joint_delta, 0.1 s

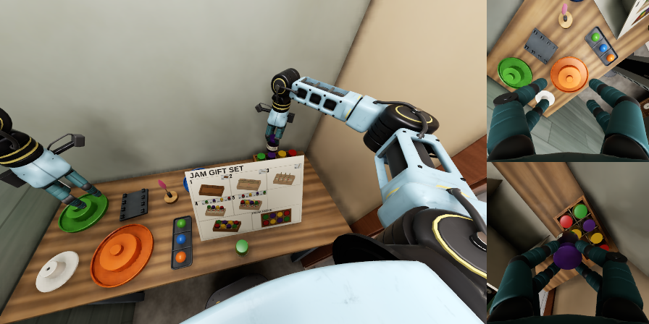R joints 82 54 -82 79 -95 91 -107, 542 -335 253, 0 1 -100, 68 -74 0, 20, tips 19 -18 130, 19 18 131, -19 18 131, -19 -18 131. L joints 92 61 -81 103 -87 100 -101, 471 278 335, 0 0 -100, -80 -60 0, 59, tips 18 38 131, 19 -38 131, -19 -38 131, -19 38 131. Torso joints 842. Base. Head -22 50. Camera 124 -29 699, 59 -24 -77, -37 -93 0

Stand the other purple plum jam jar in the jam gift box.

R446544485454491427175485t500511497i501482493m501482493r501520492 L500500500500500500500501t500499500i500500500m500500500r500500500 B500500500 E500500
